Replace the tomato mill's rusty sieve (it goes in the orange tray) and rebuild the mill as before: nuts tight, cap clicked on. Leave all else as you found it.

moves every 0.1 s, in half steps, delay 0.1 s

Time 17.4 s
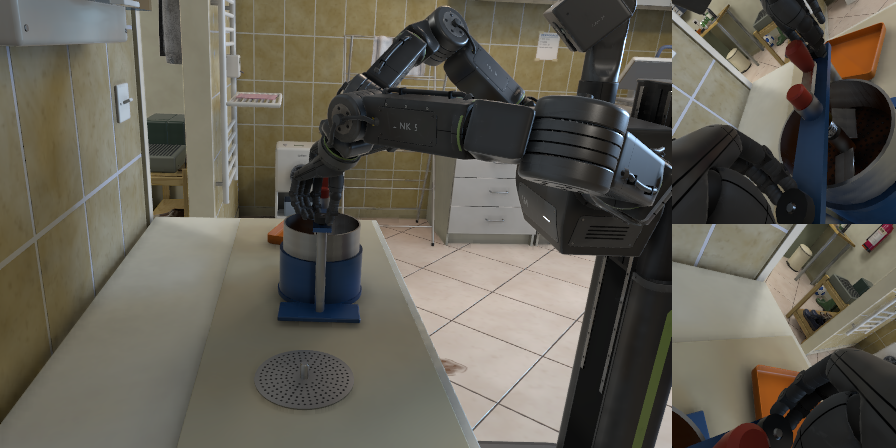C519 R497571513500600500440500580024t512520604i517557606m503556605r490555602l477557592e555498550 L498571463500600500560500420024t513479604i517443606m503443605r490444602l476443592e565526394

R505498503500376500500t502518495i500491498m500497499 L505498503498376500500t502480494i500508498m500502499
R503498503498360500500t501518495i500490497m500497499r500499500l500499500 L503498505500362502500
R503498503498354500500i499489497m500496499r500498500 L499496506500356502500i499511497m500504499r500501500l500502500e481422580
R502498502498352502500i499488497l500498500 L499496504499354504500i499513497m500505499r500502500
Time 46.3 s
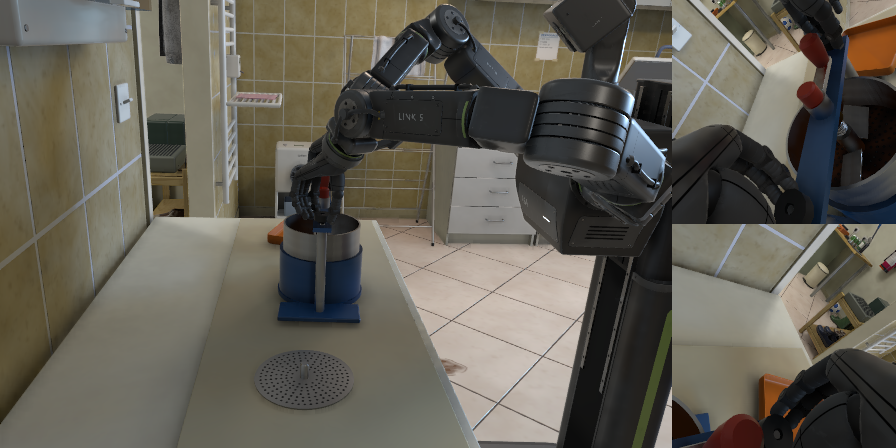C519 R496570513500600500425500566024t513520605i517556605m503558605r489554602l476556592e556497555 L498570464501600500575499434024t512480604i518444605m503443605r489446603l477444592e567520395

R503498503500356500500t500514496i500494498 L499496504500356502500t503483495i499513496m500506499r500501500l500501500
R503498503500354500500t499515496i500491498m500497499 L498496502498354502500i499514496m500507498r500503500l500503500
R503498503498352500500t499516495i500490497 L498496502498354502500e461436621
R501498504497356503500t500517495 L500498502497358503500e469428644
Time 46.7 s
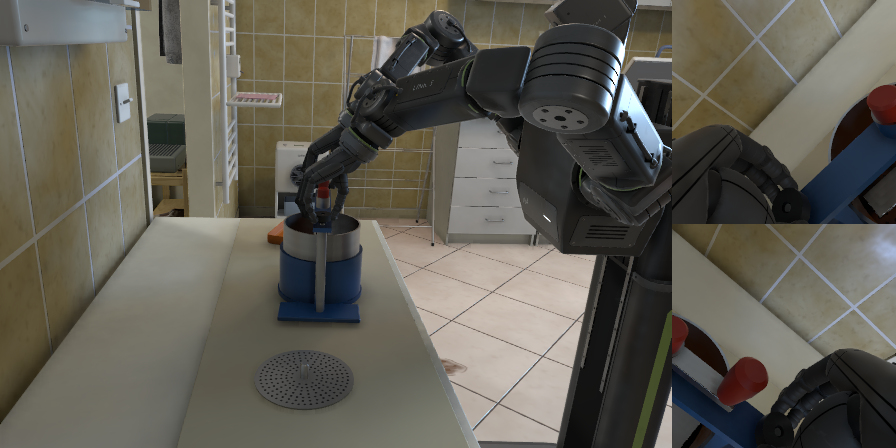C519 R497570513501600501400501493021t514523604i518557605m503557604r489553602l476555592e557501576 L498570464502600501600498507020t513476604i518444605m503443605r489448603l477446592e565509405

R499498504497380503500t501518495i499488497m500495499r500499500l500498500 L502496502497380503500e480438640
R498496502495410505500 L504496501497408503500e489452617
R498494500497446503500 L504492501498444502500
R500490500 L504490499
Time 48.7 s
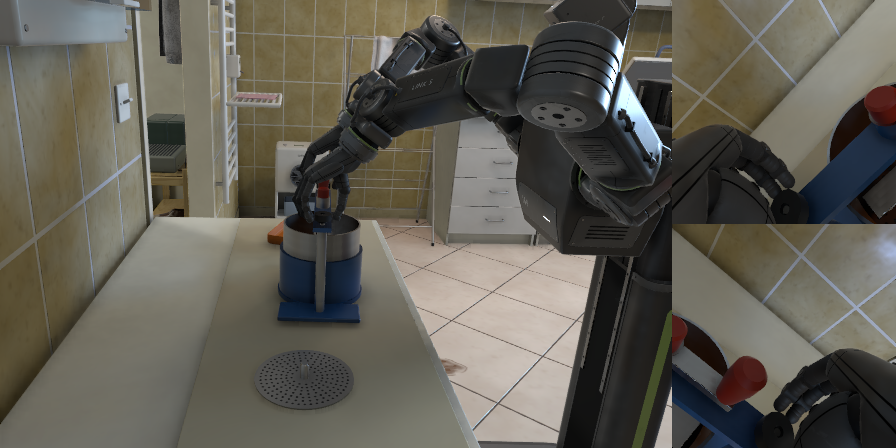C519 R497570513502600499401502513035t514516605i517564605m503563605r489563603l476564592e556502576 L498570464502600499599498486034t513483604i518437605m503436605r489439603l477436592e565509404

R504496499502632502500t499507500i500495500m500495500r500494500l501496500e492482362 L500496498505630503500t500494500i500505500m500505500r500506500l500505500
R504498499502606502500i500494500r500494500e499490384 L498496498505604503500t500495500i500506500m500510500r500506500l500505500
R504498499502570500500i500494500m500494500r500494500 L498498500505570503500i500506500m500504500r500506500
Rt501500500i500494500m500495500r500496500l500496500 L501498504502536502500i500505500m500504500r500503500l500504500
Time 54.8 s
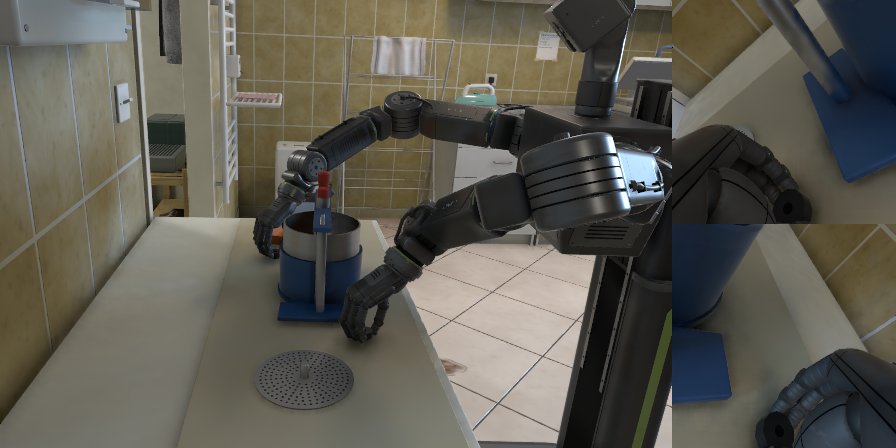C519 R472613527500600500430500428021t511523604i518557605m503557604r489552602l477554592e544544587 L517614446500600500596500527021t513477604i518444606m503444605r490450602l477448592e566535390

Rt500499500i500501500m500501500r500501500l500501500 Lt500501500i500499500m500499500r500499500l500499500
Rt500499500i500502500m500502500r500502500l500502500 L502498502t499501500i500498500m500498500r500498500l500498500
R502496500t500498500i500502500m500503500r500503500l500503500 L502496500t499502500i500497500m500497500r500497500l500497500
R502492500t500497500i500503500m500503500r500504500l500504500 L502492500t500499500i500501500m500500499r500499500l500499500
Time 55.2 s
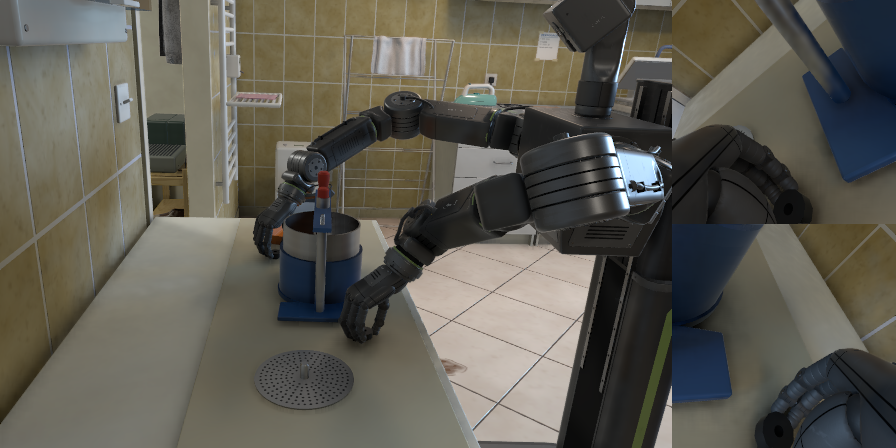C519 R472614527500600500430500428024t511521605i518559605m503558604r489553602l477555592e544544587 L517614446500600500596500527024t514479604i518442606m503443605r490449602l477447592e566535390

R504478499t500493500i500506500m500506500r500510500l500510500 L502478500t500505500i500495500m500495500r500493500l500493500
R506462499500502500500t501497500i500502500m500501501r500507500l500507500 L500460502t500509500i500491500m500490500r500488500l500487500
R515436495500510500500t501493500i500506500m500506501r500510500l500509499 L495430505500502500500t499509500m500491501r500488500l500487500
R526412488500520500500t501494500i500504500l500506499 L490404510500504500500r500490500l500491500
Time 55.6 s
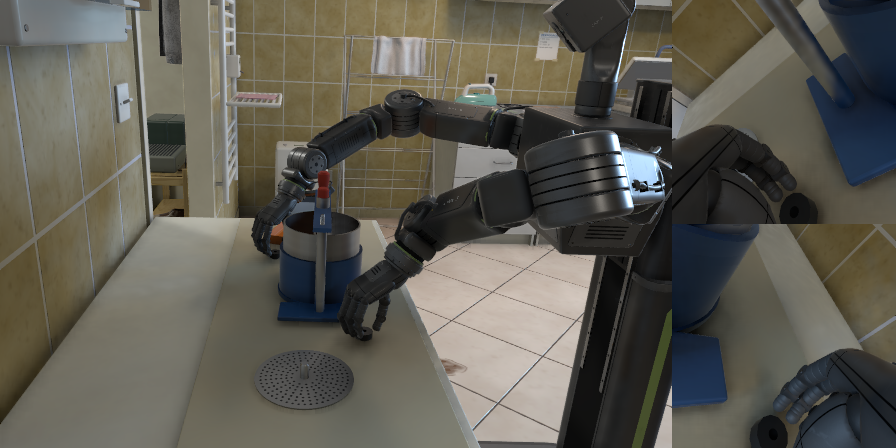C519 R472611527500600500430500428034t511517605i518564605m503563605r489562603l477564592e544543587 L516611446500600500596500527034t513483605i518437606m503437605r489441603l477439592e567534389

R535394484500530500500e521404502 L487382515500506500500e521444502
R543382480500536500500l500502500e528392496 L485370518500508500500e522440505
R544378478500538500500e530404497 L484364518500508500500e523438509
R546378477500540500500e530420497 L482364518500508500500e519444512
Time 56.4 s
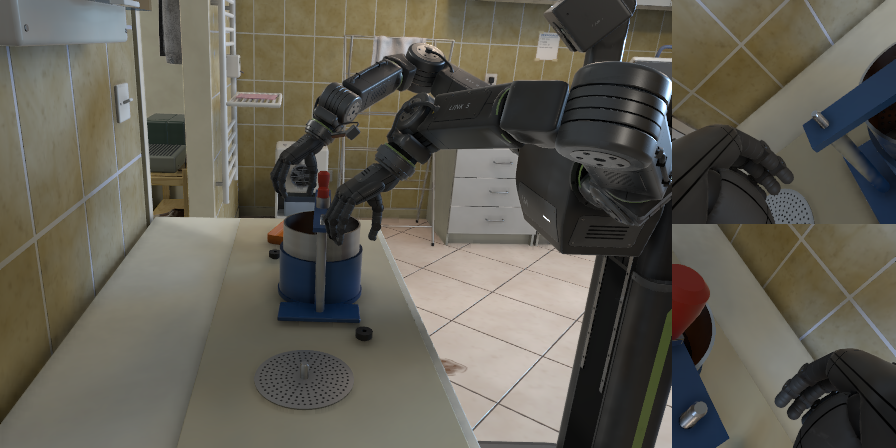C519 R484575521500600500409500459044t512511605i518567605m503567605r489568603l477570592e553515588 L510572452501600500598499518044t513489604i518433606m503432606r489432603l477430592e573517392

R550444475500544500500 L439464559500526502500
R548466475500544498500 L449484548500520502500
R546480477500540500500 L470496529500514502500
R541490481500534500500
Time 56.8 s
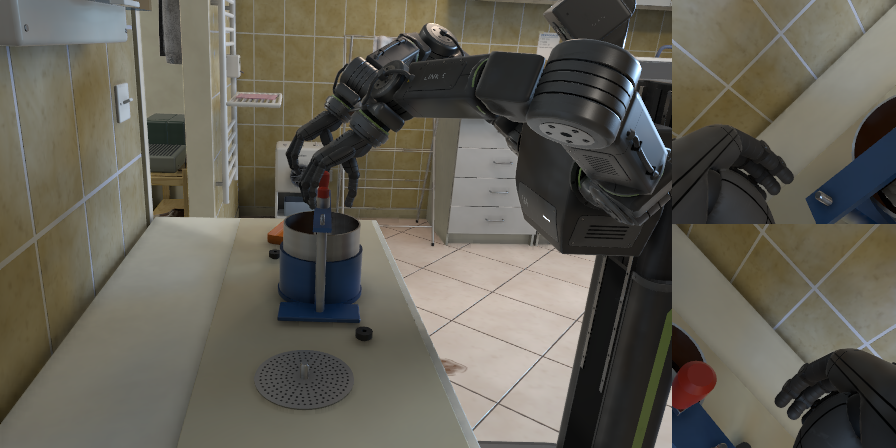C519 R492564517500600499402500482044t512511605i518567605m503567605r489568603l477570592e557505583 L500563461501600500600500505044t513489604i518433606m503432606r489432603l477430592e567513399

R528496488500524500500
R515498495 L500500502500500500500
hold
hold
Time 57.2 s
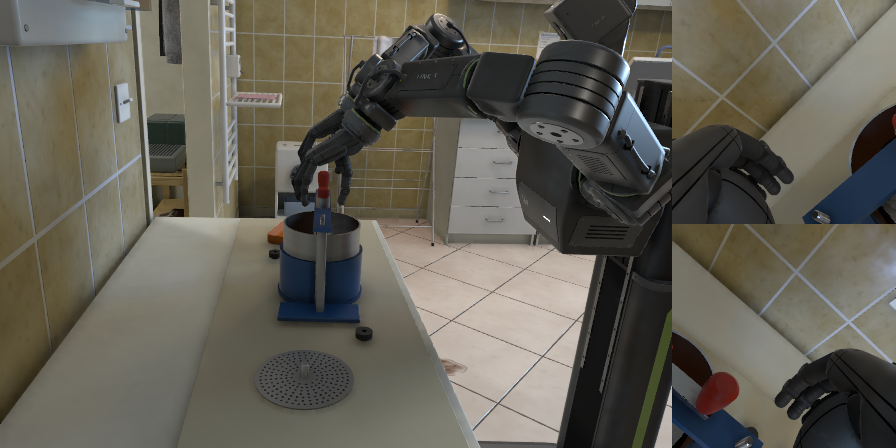C519 R497563514500600499400500498044t512511605i518567605m503567605r489568603l477570592e559501579 L498563462500600500600500502044t513489604i518433606m503432606r489432603l477430592e565513400

L502498502
hold
hold
R504512499e496500493 L504510499
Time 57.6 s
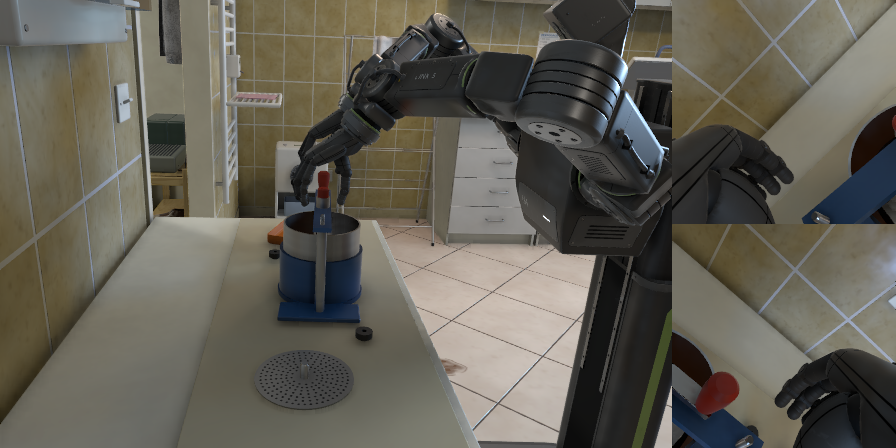C519 R497563514500600499400500499044t512511605i518567605m503567605r489568603l477570592e559501579 L498563463500600500600500502044t513489604i518433606m503432606r489432603l477430592e565513401

R504524499t500502500m500499500r500499500l500499500 L504524499t500499500i500501500m500501500r500501500l500501500
R504540499t500501500i499499500 L504542499
R504550501 L502550500
R502552502 L502550502
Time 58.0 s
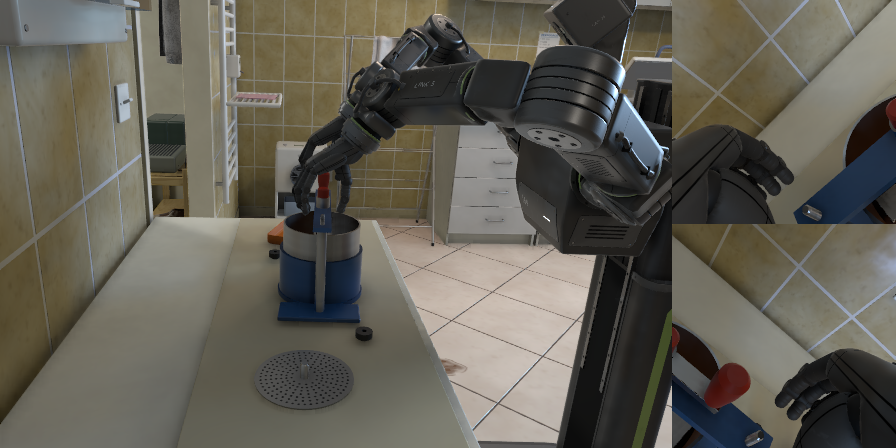C519 R497567514500600499400500499042t512512605i518567605m503566605r489567603l477569592e558501578 L498568462500600500600500502043t513488604i518433606m503433606r489432603l477431592e565515400

R502544502t500503500i500498500m500497500r500497500l500496500 L502542502t500497500i500503500m500503500r500503500l500501500e490512502
R502530502t500508500i500492500m500491500r500491500l500491500 L502528502t500492500i500509500m500509500r500509500l500506500
Rt500509500i500491500r500491500 L502516500t500494500i500507500m500507500r500507500l500507500
R502508502t501505499i500497500m500499499 Lt500494499i500504499m500502499r500507499l500508499
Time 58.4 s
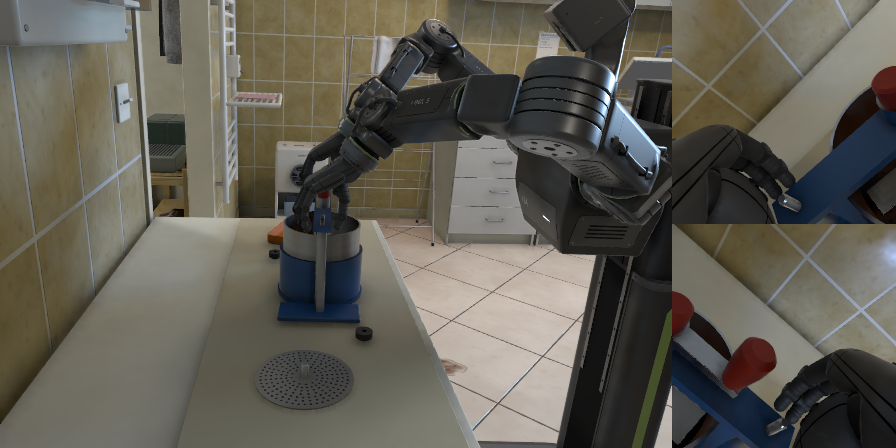C519 R497574514500600499400500498032t512516605i517562605m503561606r489562603l477563592e556504578 L498574462500600500600500502033t513484605i518439606m503438606r489438603l477435592e563517400

Rt501510498i500497499m500499499r500497500l500497500 L502502502t501488497i499506498m500502498r500505499l500507499
Rt501516496i500494499m500497499 L502502502t501483495i499509497m500504498
R502500500i500492498m500495499 Lt501485496l500502500
Rt501514496i500490498m501493498r500497500l500497500 Li500510498r500502500
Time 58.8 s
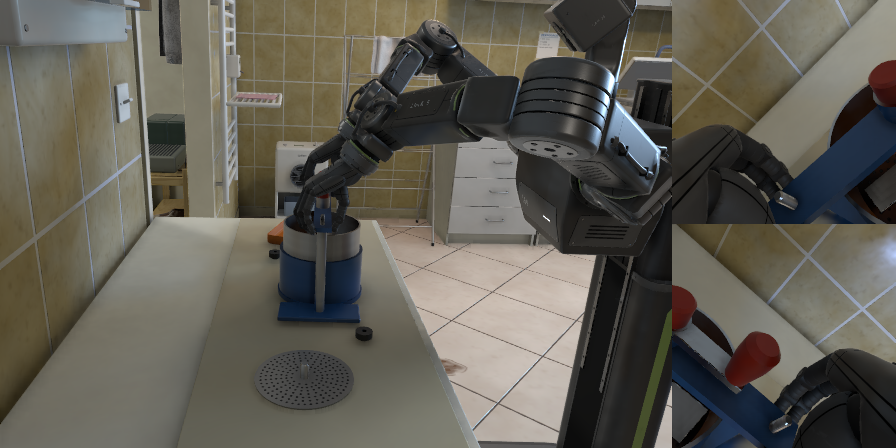C519 R497575514500600499400500498026t513522604i517560605m503561605r489557603l477559592e555504578 L498575462500600500600500502026t513479603i517441605m503440604r489444602l477443591e563517400

Rt501514496m501492498 Lm501505499
Ll500501500
Rt501515496 L502498500
R502496502 L502496502
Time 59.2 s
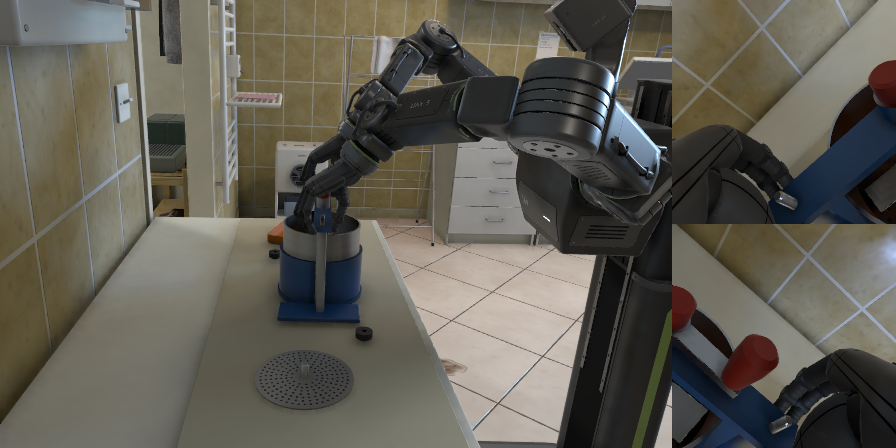C519 R497575514500600499400500499025t512521604i518559605m504559605r489554603l477556592e555504578 L498575462500600500600500502026t513479604i518441605m504440605r489445602l477443591e563517400

R502492502 L502492502
R502488502 L502488502
R502484500 L502484502
R504482499 L502482502t502484496i500511498m500506499r500501500l500501500
R504484499 L504482501
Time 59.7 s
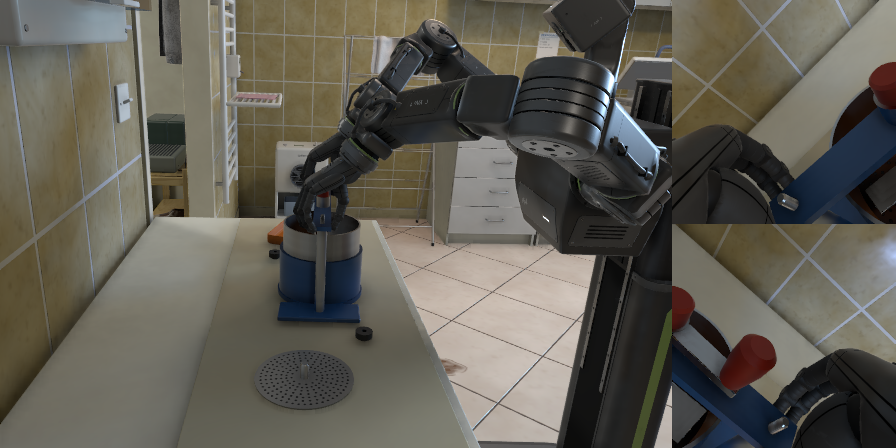C519 R497574514500600500400500499026t512521604i518559605m504559605r489554603l477556592e556504578 L498574462500600500600500502026t513479604i518441605m504440605r489446602l477444591e563517400

hold
R502492502
hold
hold
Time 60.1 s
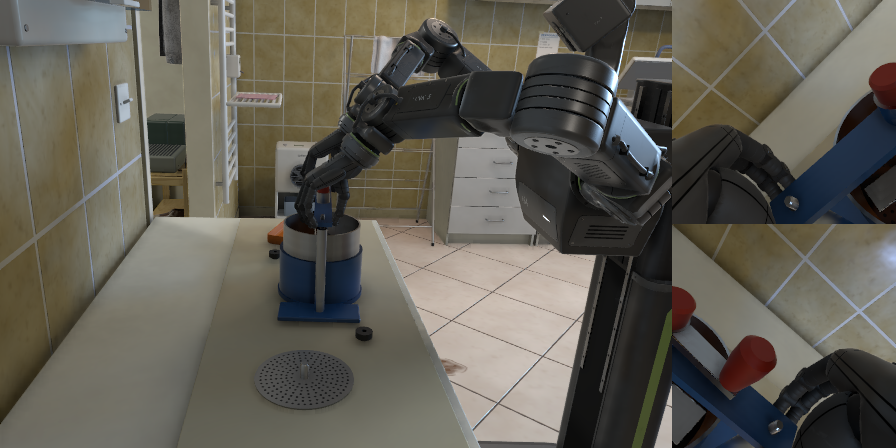C519 R497572514500600499400500499026t512521604i518559605m504559605r489554603l477556592e556503578 L498572462500600500600500502026t513479604i518441606m503441605r490446602l477445591e564516400

hold
hold
hold
hold
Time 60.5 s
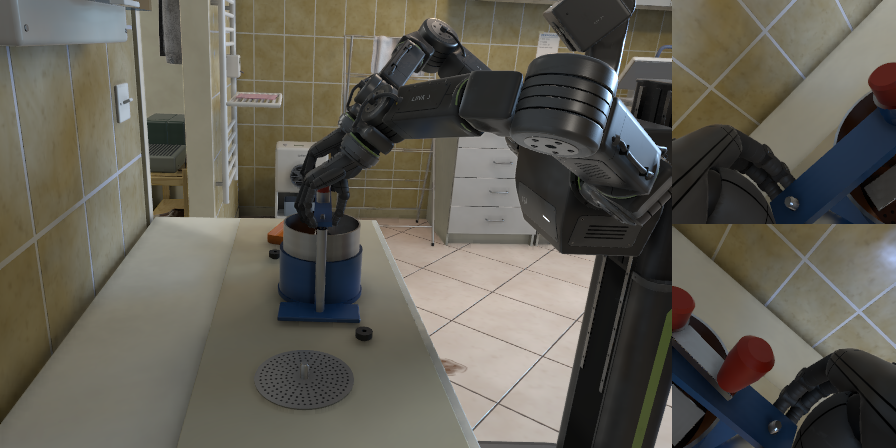C519 R497572514500600499400500499026t512521604i518559605m504559605r489554603l477556592e556503578 L498572462500600500600500502026t513479604i518441606m503441605r490446602l477445591e564516400

R502492500e503494493 L502492502
R502486500 L502486502
R502482500 L502480502
R504480501 L502480502
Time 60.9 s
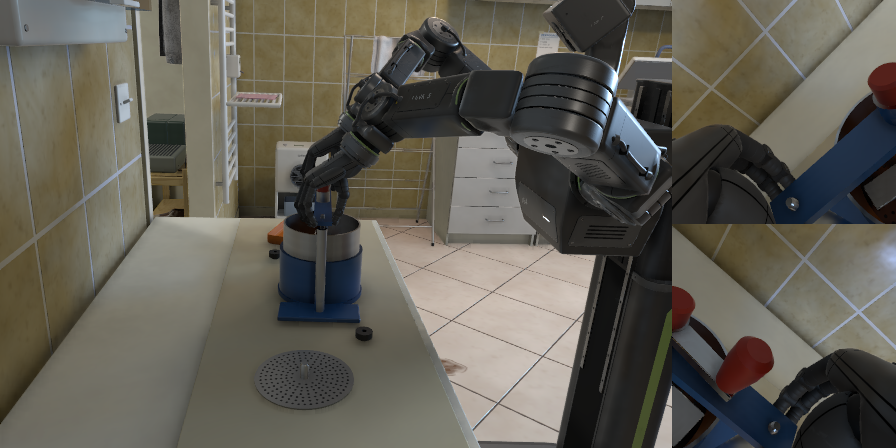C519 R497571514500600500400500499026t512521604i518559605m504559605r489554603l477556592e557503578 L498572462500600500600500502026t513479604i518441606m503441605r490446602l477445591e564516400

R504480501t502516496m500494498 L502482502
R502482502 L502484502
R502486500
hold
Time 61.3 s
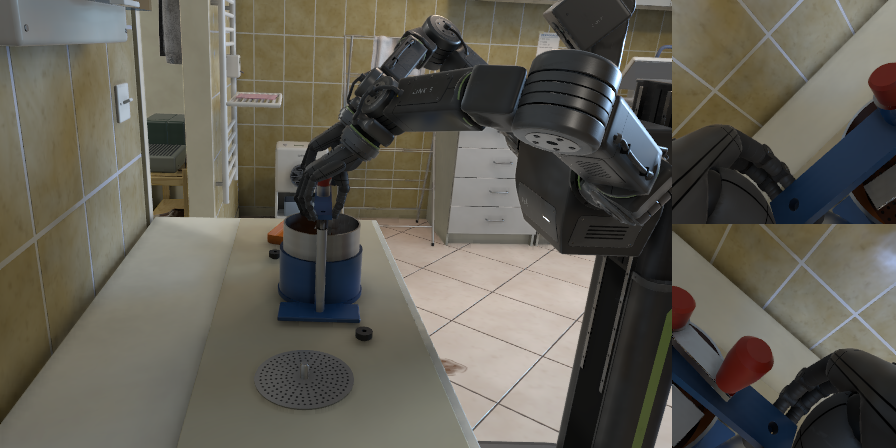C519 R497569514500600499400500498026t513521604i518559605m504559605r489554603l477556592e558502578 L498569462500600500600500502026t513479604i518441606m503441605r490446602l477445591e564515400

hold
hold
R504490501 L502488502
R504482501 L502478502500500502500
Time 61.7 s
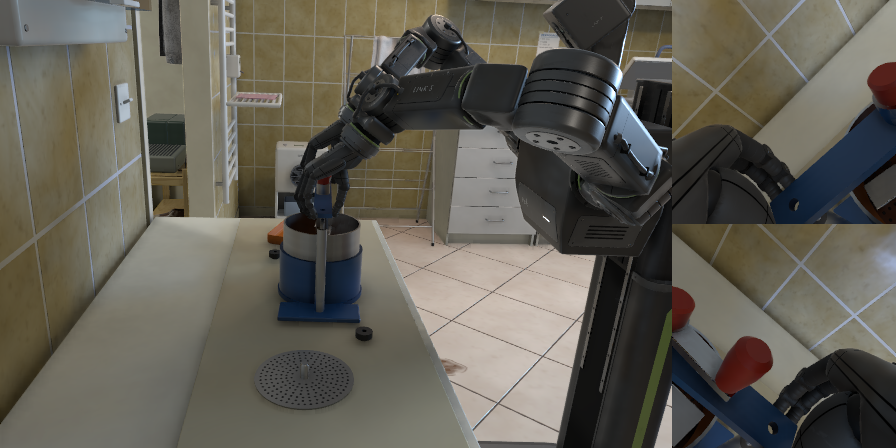C519 R497568514500600499400500499026t513521604i518559605m504560605r489554603l477556592e558502578 L498568462500600500600500502026t513479604i518441606m503441605r490446602l477445591e564515400

R504462501 L504460501
R500442500 L502442500e510478506
R485424499 L486424501e505472515
R467418499 L466416502e494472528
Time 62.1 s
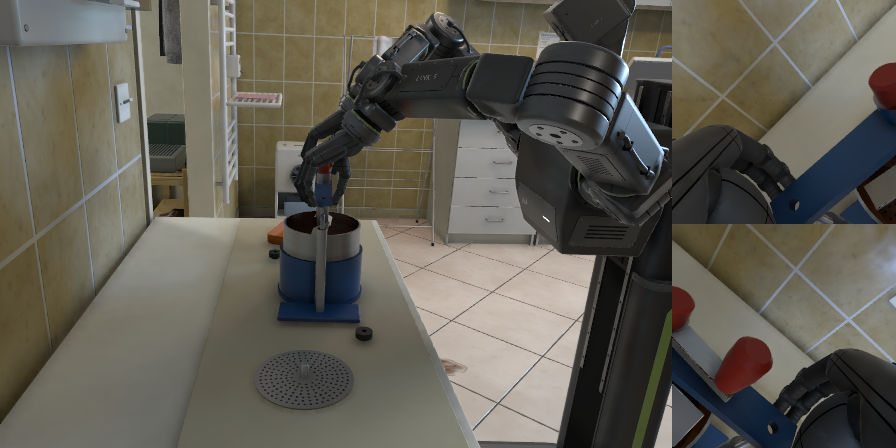C519 R497562514500600499400500499026t513521604i518559605m504560605r489554603l477556592e559500579 L498562462500600500600500502026t513479604i518441606m503441605r490446602l477445591e565514400

R433438501 L433436501e474486541
R402466499 L402462499e456502553
R381488498 L381486500e443516564
R372498498 L372498498e436524572
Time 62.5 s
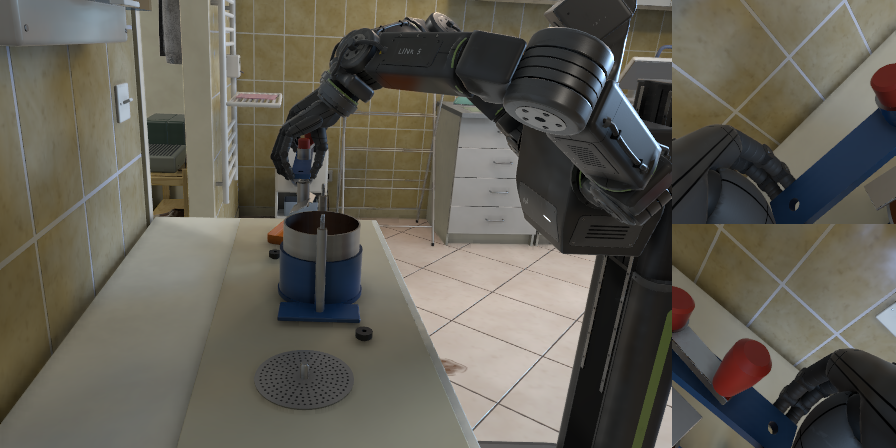C519 R485552514501600500400501499026t513521604i518559605m504560605r489554603l477556592e557501575 L486552462500600500600500502026t513479604i518441606m503441605r490446602l477445591e563511406

R377508499 L375508499e435532576
R387524498 L387522498e437542575
R420558499 L420558499e450548552
R455592500e461572482 L455592500e464552524
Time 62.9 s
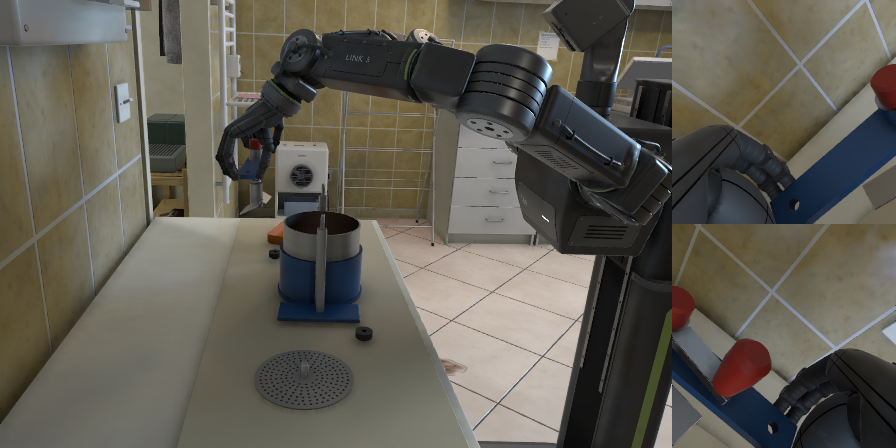C519 R464555514501600499400501498026t513521604i518559605m504560605r489554603l477556592e548509564 L465555462501600500600499502026t513479604i518441606m503441605r490446602l477445591e552515417

R484616500501500504500e470566503 L484616500498500502500e476552501
R498624500e475560510 L498626500e480552494
R502626500e479554505 L502628502e483554496
R504622501e479554498 L504622501e483552498
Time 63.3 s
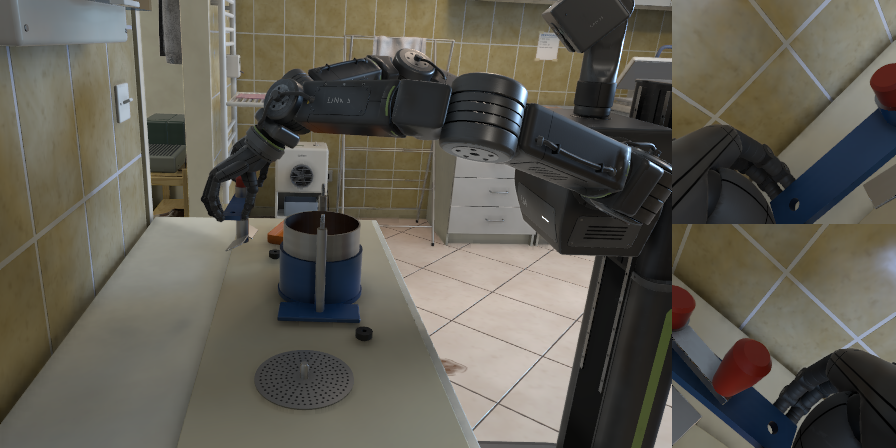C519 R460574514500600500400500498026t513521604i518559605m504560605r489554603l477556592e542520563 L461574462500600500600500502026t513479604i518441606m503441605r490446602l477445591e548523419

R504602499e483548496 L504602501e484546502
R504578501e487538495 L504578501e489536505
R504544501 L504544501
hold
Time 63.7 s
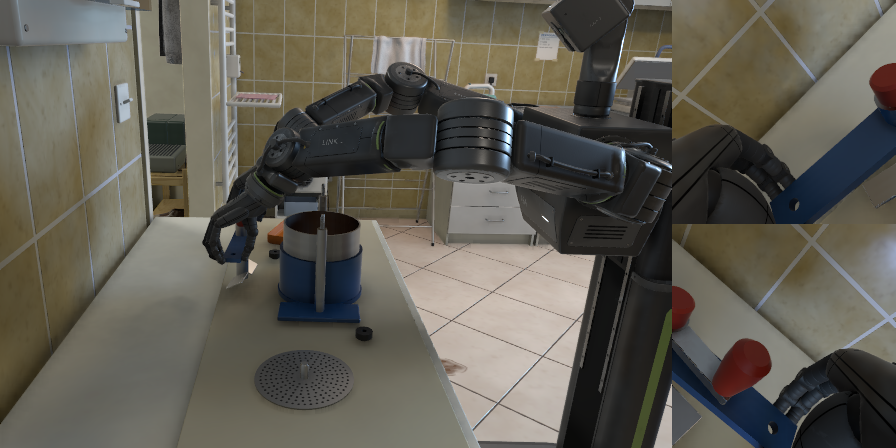C519 R460591513500600500400500498026t513521604i518559605m504560605r489554603l477556592e540527563 L461591462500600500600500502026t513479604i518441606m503441605r490446602l477445591e546530419

hold
R504498499 L504498501
Lt503485496m500506497
hold
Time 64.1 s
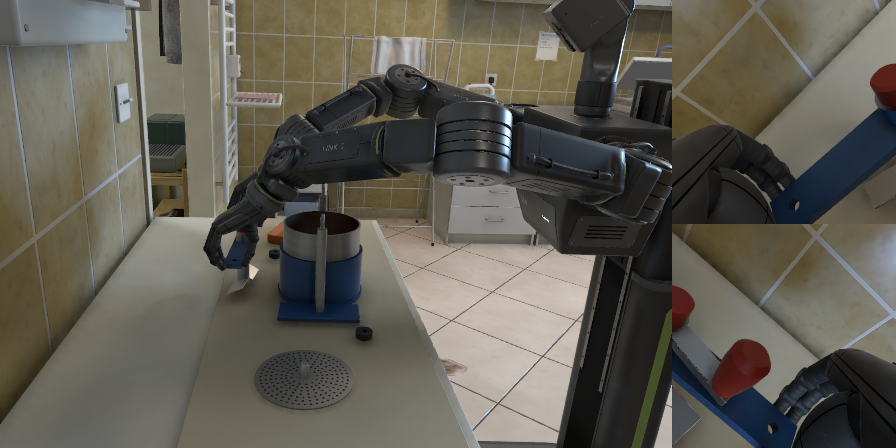C519 R460592514500600500400500498026t513521604i518559605m504560605r489554603l477556592e539528563 L461592462500600500600501502026t513479604i518441606m503441605r490446602l477445591e546531419

R504500501 L502502502
R504508501 L502510502
R504512501e492524500 L502514502
R502514500e492528500 L504514501
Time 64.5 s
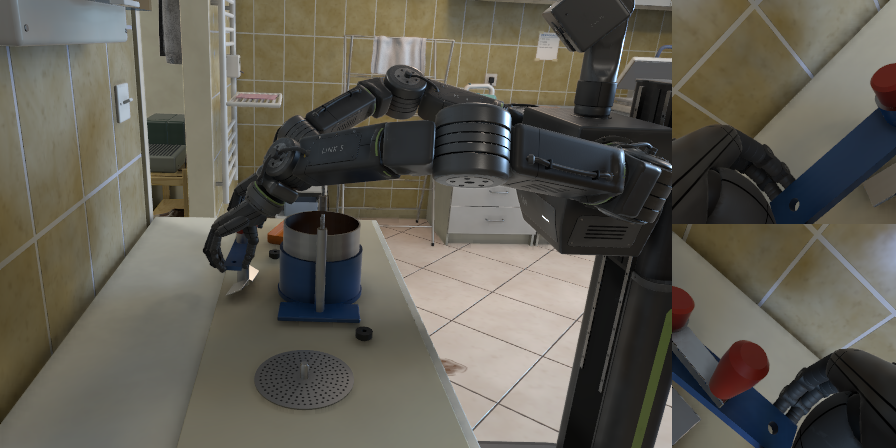C519 R460593514499600500400499498026t513521604i518559605m504560605r489554603l477556592e539528563 L461593462500600500600500502026t513479604i518441606m503441605r490446602l477445591e545532419

R502510500e494524501 L504510501502500500500
R502504502500500500500
R504500501
hold
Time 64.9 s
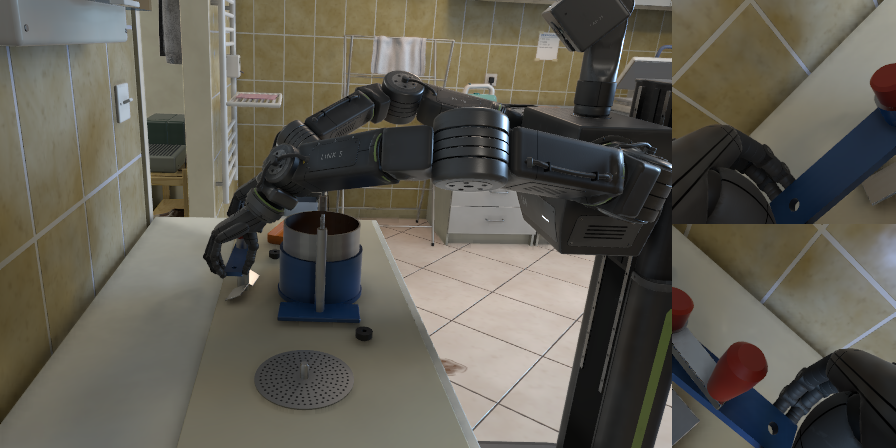C519 R460595513500600500400500498026t513521604i518559605m504560605r489554603l477556592e539531564 L461596462500600500600500502026t514479604i518441606m503441604r490446602l477445591e545533419

hold
R504500499t502512497i500493498m500495499 L502500502t501488497i499508498m500504499
Rt500504500i500497500m500498500 Lt500496499i500503499m500501499
Rt500499500i500501500m500501500r500501500l500501500 Lt500501500i500499500m500499500r500499500l500499500
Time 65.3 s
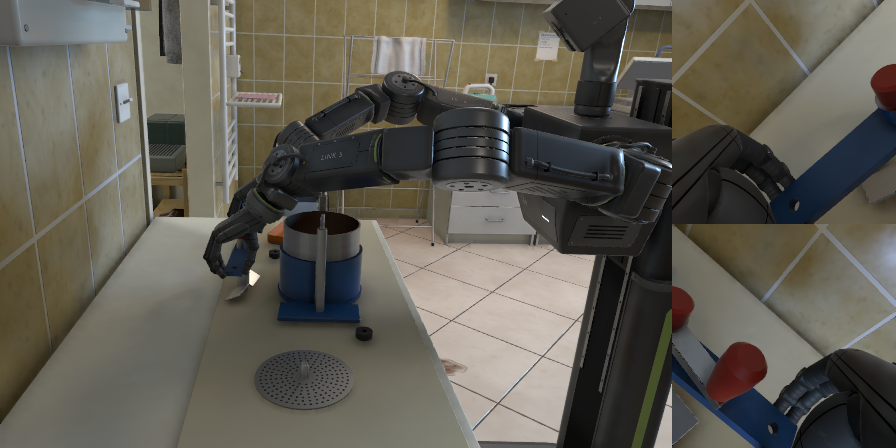C519 R460596513500600500400500498026t513521604i518559605m503560605r489554603l477556592e539532564 L461596462500600501600500502026t513480604i518441606m503441605r490446602l477445591e545533419

R502496502t500499500i500501500m500501500r500502500l500502500 Lt501501500i500499500m500499500r500498500l500498500
Rt500499500i500502500m500502500r500503500l500503500 L502496500t501501500i500498500m500498500r500497500l500497500
R502492502t500498500i500502500m500503500r500503500l500503500 L502492500t501502500i500498500m500497500r500497500l500497500
R502478502t500493500i500506500m500506500r500507500l500507500 L502476500t500506500i500494500m500494500r500493500l500493500
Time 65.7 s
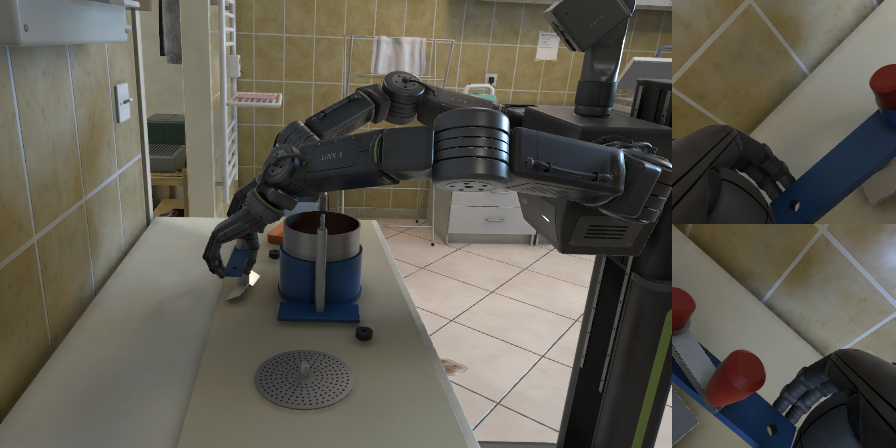C519 R460595513500600500400500498030t512519605i518561605m503562606r489557603l477558592e539532564 L461596462500600501600500502030t514482604i518439606m503439605r489444602l477442591e545533419

R505460503m500504500r500510500l500510500 L506458501t499497501i499504500m500502501r500499500l500499500
R513436511i500503500l500508500 L521436510499502504500t499495501i499506500l500501500
R525416521 L541420518500504508500t499494500
R541402538e529442549 L566410530501506514500m500502500e534440468
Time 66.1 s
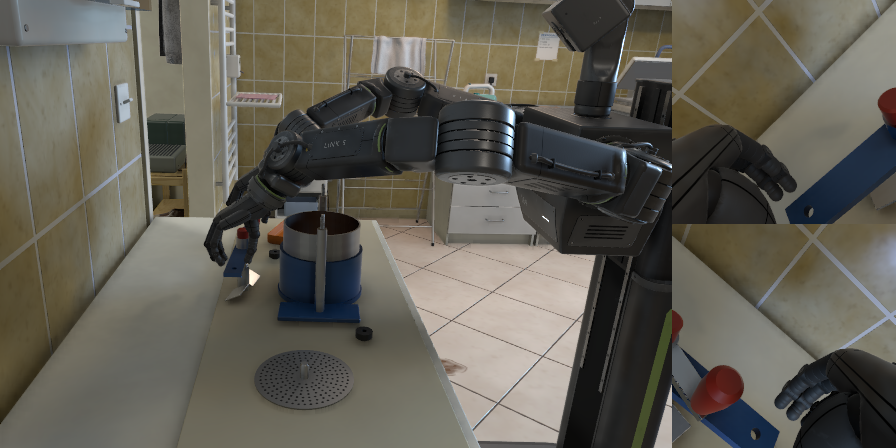C519 R461588514500600500400500499041t512512605i518566605m503566606r489566603l476568592e539529565 L462589462499600500600501501027t513480605i517442606m503439605r489442602l477440591e546531418

R557400555e539438567 L589408540500508518500m500504500
R573416570e552440585 L607418548501508522500
R586438583 L618432552501510524500
R591462588 L625454556501510524500
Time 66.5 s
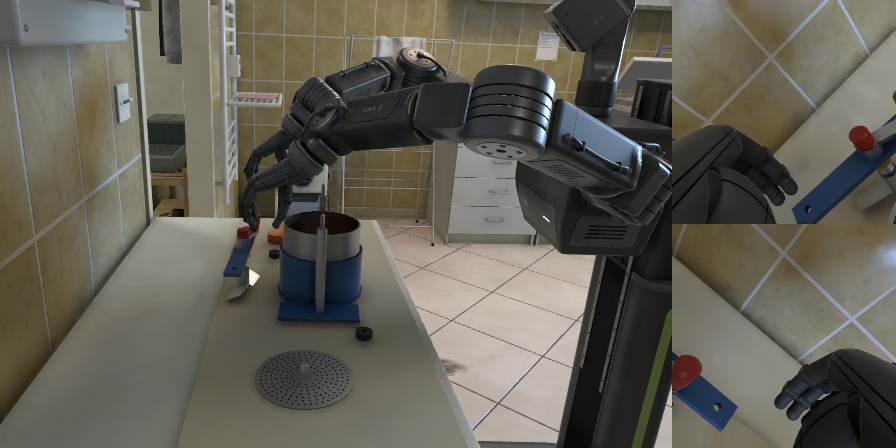C519 R470573523499600500400499498041t512512605i518566605m503566606r489567603l476569592e546519576 L476574469487599501599513497023t513478605i517443606m503443605r490443602l477441592e553520412

R589482587 L630472559502512526500
R576494573 L632486561502512528500e521482485
R557500555 L634496560504512528500e511486495
R536500533 L628510558504512526500e498492511
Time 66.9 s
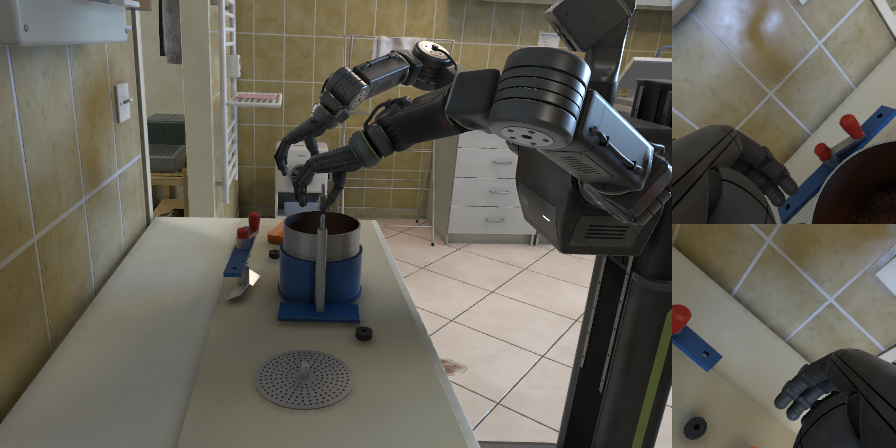C519 R483570537499600499400499498041t512512605i518566605m503566606r489567603l476569592e556515593 L496569478472596503596528491022t513478605i517443606m503444605r490443602l477441592e559515406

L616524550503512522500e488490527
L582538535502508516500e484488536
L548546520e479498533
L523536509e484504520
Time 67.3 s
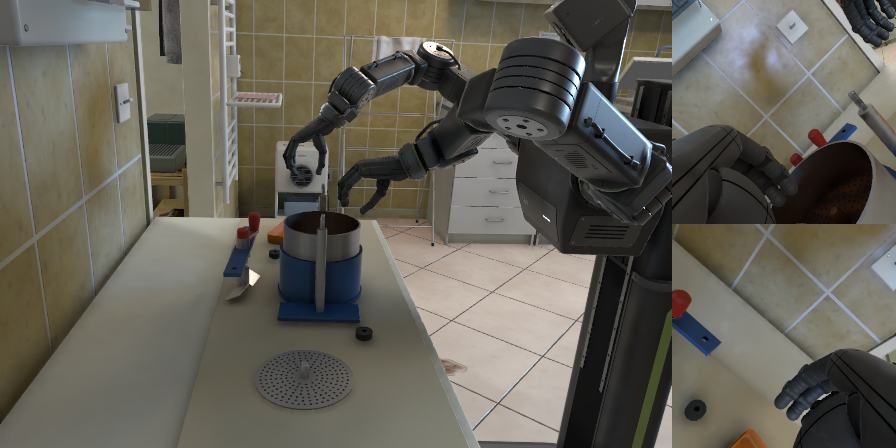C519 R487570540500600500400500498041t512512605i518566605m503566606r489567603l476569592e560515597 L513573486460592506591540487022t513478605i517443606m503444605r490443602l477441592e558513409

L509520502500502500500e492506508
hold
hold
L502500500
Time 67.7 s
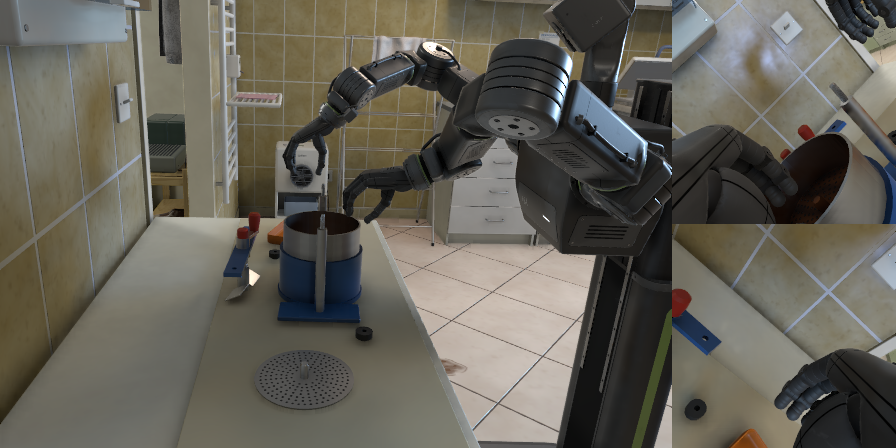C519 R487570540500600500400500498041t512512605i518566605m503566606r489567603l476569592e560515597 L514577487460591506590541486022t513478605i517443606m503444605r490443602l477441592e556514412

hold
L502506500t500499500i500502500m500501500r500503500l500503500
L502518500t501494499i500505499m500502499
L504534499t500498500i500502500m500502500r500501500l500502500
L504550499t500496499i500503499r500501500
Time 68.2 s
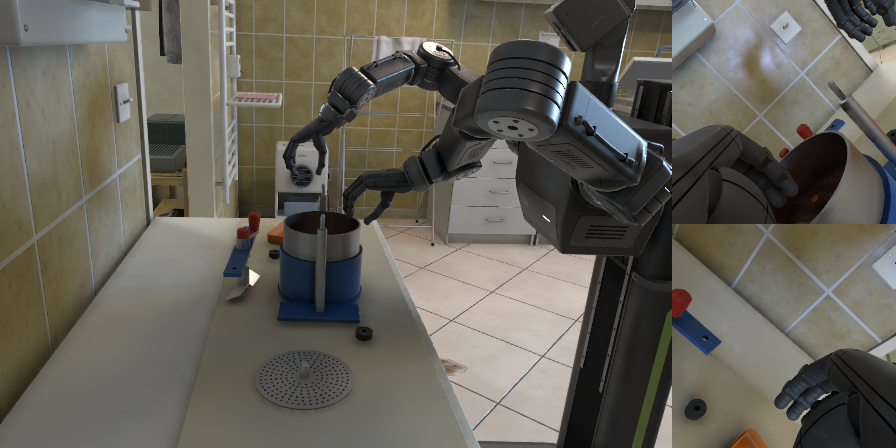C519 R487570540500600500400500498041t512512605i518566605m503566606r489567603l476569592e560515597 L514578487460591506590541486019t513477604i517445606m503445605r490445602l477443592e556514412

L502554500t500490497i500505498m500503499e475536516
L502550500t500501500i500499500m500501500e478530513
L502538500t500499501i500502501m500505500r500504500l500505500
L504524499t500506501l500501500
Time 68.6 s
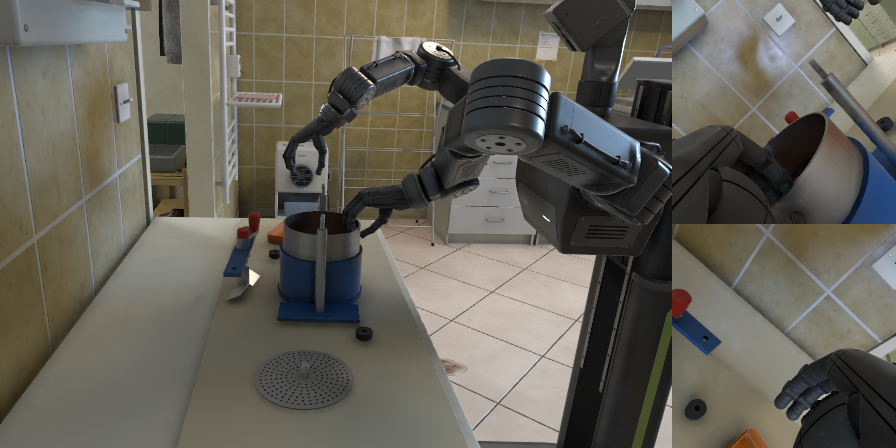C519 R486570540500600500400500498041t512512605i518566605m503566606r489567603l476569592e560515597 L514586487460591506590541486009t513470603i517449604m503447605r490446602l477443592e552519414

L504512499t500503501i500504500m500505500r500504500l500499500
L504506499i500506500m500505500r500504500
Lm500505500r500504500
Li500506500m500505500r500504500
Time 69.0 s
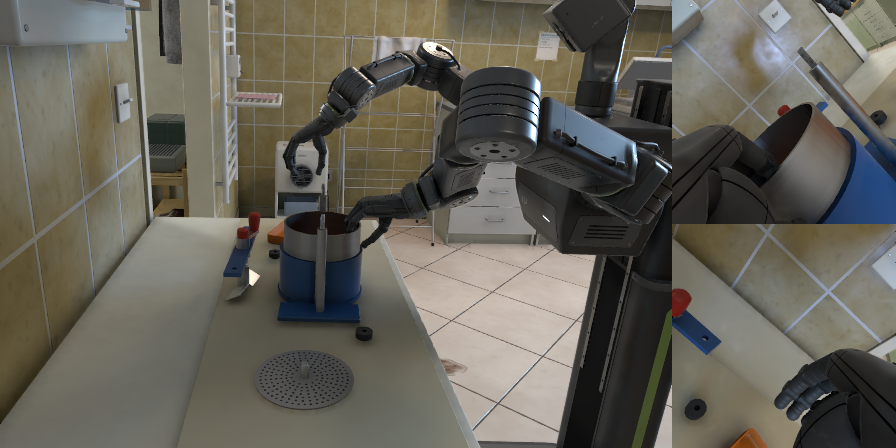C519 R487570540500600500400500498041t512512605i518566605m503566606r489567603l476569592e560515597 L515589487460591506590541485011t513475604i517452605m503453605r490450602l477442592e551522415

Lt500495499i500503499m500501499r500506500
Lt501488497i500506497m500501499r500507500
Lt501482494i500508496m500502498
Li500506497r501504498l500501500
